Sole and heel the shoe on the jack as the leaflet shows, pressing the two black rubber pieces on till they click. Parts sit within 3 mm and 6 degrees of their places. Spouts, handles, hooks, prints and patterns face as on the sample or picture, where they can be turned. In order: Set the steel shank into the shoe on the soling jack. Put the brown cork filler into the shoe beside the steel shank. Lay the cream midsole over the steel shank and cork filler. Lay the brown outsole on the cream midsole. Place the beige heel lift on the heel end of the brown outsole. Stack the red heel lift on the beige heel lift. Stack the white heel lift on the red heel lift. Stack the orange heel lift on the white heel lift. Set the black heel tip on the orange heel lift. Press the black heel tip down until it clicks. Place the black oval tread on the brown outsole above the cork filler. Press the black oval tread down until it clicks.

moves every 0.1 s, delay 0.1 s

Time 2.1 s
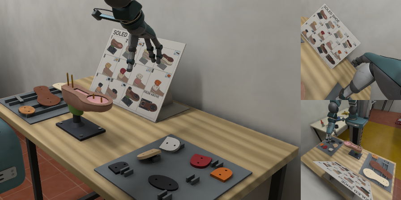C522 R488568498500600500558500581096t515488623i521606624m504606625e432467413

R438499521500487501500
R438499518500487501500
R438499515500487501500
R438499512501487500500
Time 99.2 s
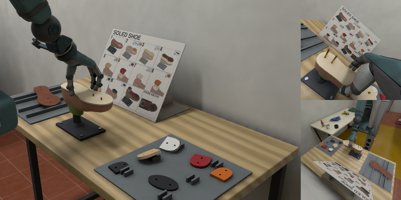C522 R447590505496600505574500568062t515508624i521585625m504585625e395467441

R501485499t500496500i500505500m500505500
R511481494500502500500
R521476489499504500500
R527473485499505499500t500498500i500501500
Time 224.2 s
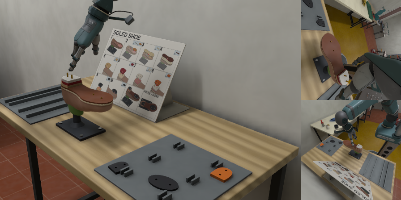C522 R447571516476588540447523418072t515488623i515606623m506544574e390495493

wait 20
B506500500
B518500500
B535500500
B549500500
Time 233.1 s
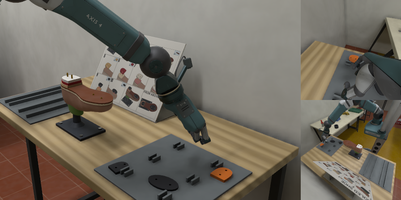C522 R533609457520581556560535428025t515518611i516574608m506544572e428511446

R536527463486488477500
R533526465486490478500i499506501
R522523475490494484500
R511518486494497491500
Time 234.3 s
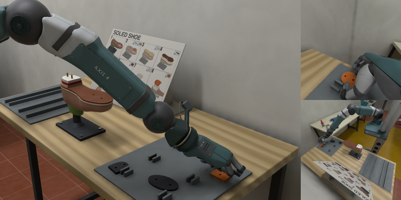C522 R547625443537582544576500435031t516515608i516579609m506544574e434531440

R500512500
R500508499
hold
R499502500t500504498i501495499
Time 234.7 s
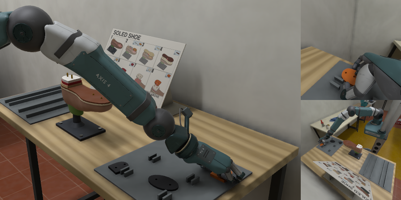C522 R547629443537582544576500435031t516515608i516579609m506544574e435533440

R500503501
R500503501
Rt500501500i500497500
R500503501500500501500t500502500i500498499
Rt500504499i500497498m500500497
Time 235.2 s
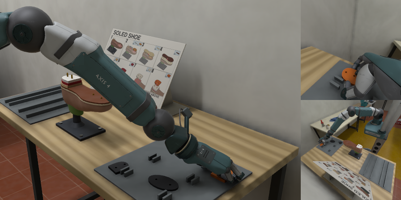C522 R547629443537582544576500435026t516518607i516575608m506543574e435534440

hold
Ri501497499m500500497
Rm500500497
Rm500500497
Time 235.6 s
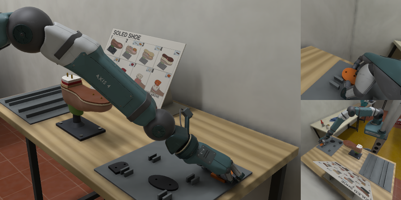C522 R547629443537582544576500436026t517518607i517574607m506544570e435534440

R500501502m500500497
R500501501m500500497
R501501501500500500500
R501501501499499501500
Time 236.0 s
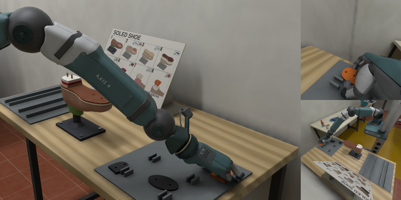C522 R547629443537582544576500435025t517519607i517575607m506544566e435534440

R501500501496496503500
R501500500493493505500
R501500500491491507500
R501500500491490507500
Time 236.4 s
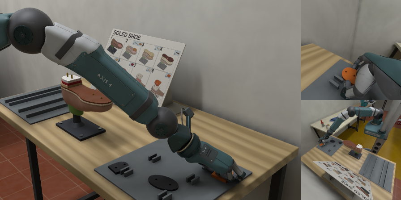C522 R548629443530587540581500441025t517519606i517575607m506544566e435535440

R501500500491490506500
R501500500491490505500
R501500500490489505500
R501500500490488505500
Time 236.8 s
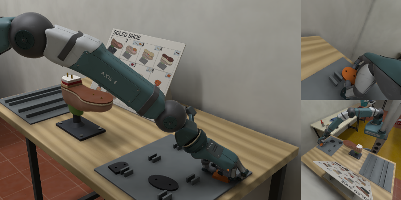C522 R547630442517593531588500453025t517519606i517575607m506544566e435538440

R500500499490487505500
R500500499490487504500
R501500499490486503500
R501501500489486503500
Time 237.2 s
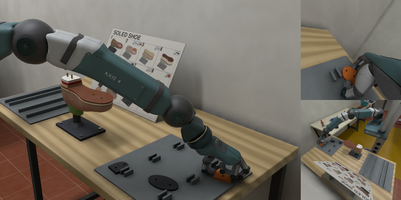C522 R547630442506598519595500470025t517519606i517575607m506544566e436542440

R501500500489486502500
R501500500489485502500
R501500500489485501500
R501501500489485501500
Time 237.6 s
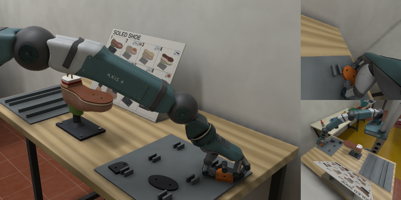C522 R547630441500600504600500490025t517519606i517575607m506544566e436546441

R501501500489485500500
R500501500489485500500
R500501500489485499500
R500501500489486498500
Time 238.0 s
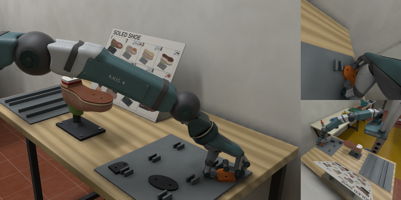C522 R548630440501599489599500511025t517519606i517575607m506544566e436547442

R500501500489486498500
R500501500489486498500
R500501500489487497500
R500501500490487496500
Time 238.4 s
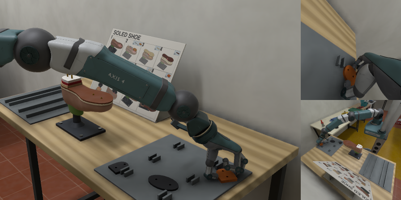C522 R548629439508596475595500531025t517519606i517575607m506544566e436544442

R500501500490488496500
R499501500490488496500
R499502500490489495500
R499502500491490495500
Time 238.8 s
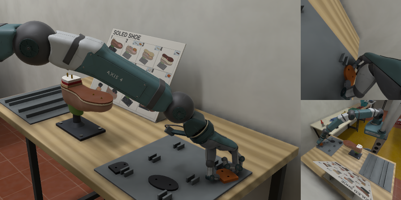C522 R549629439519591463588500547025t517519606i517575607m506544566e436540443

R499502500494494497500
hold
hold
R500500500500500500500
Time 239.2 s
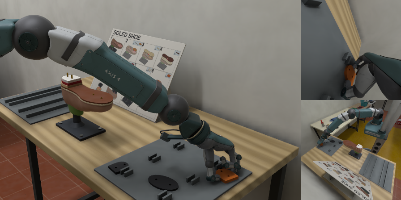C522 R549629439526587459585500553025t516519606i517575607m506544566e435539443

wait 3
Ri500497500
Rt500501500i500499500
Rt500499500i500501500
Rt500497501i500503500
Rt499497501
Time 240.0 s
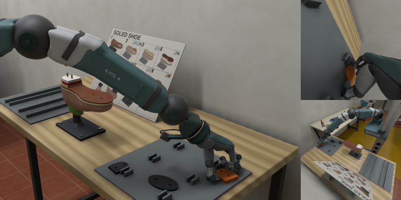C522 R549629439526587459585500553026t516518607i517576607m506544566e435539443

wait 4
R500501500t501498501
R500502499i500501501
hold
hold
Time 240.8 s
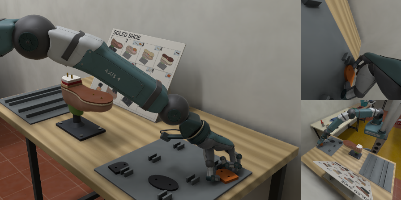C522 R549629439526587459585500553030t516516607i517578608m506544566e435539443

R499502500
hold
R500498500
R500494500
R500490500
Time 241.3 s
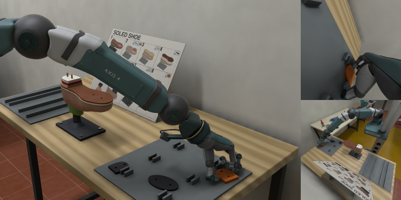C522 R549628439526587459585500553031t516515608i517579608m506544566e435538443

R499489500i499500500m500500504
R500491500t499500500m500500506
Rm500500506
Rm500500505
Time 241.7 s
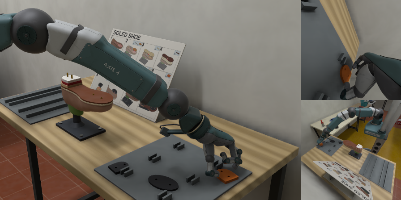C522 R549625439526587459585500553031t516515608i516579608m506544570e435535443

hold
hold
R500500500501501501500
R501500500503503501500
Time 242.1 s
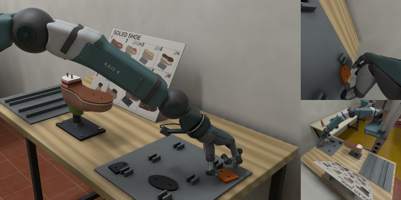C522 R549625439525588459585500553031t515515608i516579608m506544574e435535443

R501500500503503502500
R501500501503503502500
hold
R500500500501501500500
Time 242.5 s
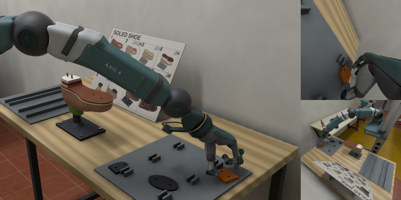C522 R549625440522590462587500550031t515515608i516579608m506544574e435537443

hold
hold
R500504500
R500508501
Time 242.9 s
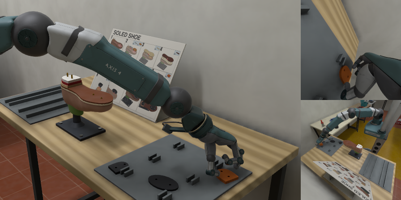C522 R549626439522590462587500549031t515515608i516579608m506544574e435537443

R500511500
R500510500
hold
R500502500t501504499i501495500
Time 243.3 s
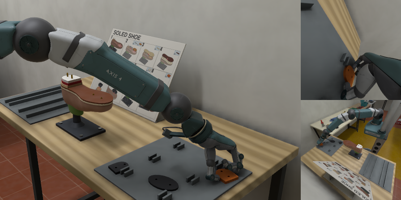C522 R549629440522590462587500549031t515515608i516579608m506544574e436540443

Rt502505499
R500503500
hold
Rt500501499i501497499
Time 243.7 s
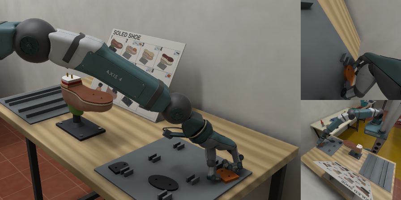C522 R549629440522590462587499549026t516518607i516575608m506544574e436541443

Rt500502499i501496499m500500497
hold
R499502499m500500497
Rt500502500m500500497
hold
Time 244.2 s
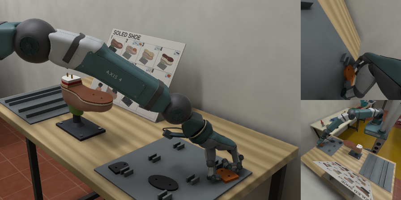C522 R549629440522590462587499549026t516519606i517575607m506544570e436541443

Rm500500497
R499501499
hold
R499500499
R500498500
R500495500
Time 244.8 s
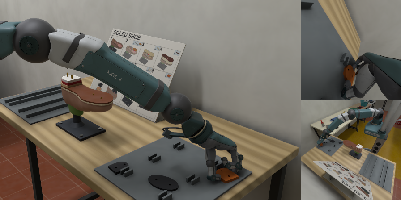C522 R549629439522590462587500549025t516519607i517575607m506544567e436540443

R500491500
R500488499
R500489500
R499493502
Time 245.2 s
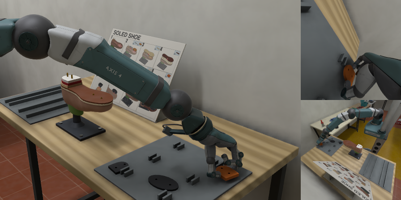C522 R549625439522590462587500549025t516519607i517575608m506544567e435537443

R496496512500499501500
R493497522501498501500
R491499528502498501500
R491502528502499501500
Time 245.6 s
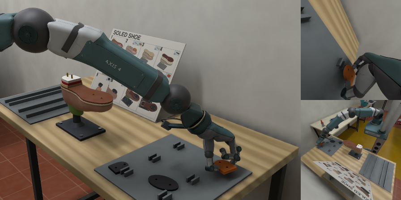C522 R547624445522590463586500551025t516519607i517575608m506544567e435533446

R494504518502499501500
R497505508
R499504501
R500503500
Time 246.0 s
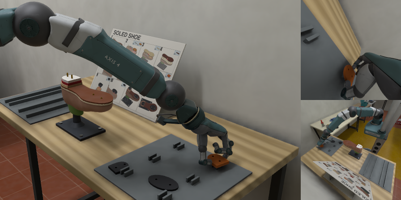C522 R545626452521591465585500552025t516519607i517575608m506544567e435533448

R500503500
R500504500
hold
hold
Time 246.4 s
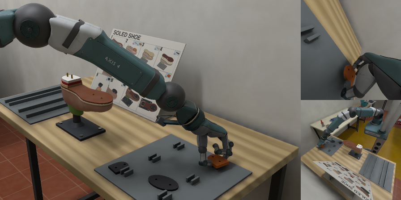C522 R545626452522591465586500552025t516519607i517574607m506544567e435533448

hold
R499500499t501503499i500496499m500500498
R499497499m500501498
R500491499
R500486499
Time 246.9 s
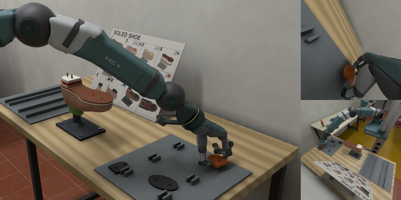C522 R545626452521591465586500552025t517519606i516574607m506544566e434532448

R500486499m500500499
R499490500
R491490504500499500500
R482486510500498500500
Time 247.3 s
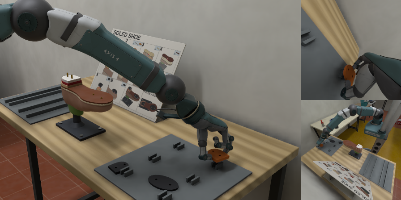C522 R545621452521591465585500552026t517519606i516574607m506545565e433527448

R468479516500497500500
R459473520500497500500
R453470522500496501500
R452470521500496501500
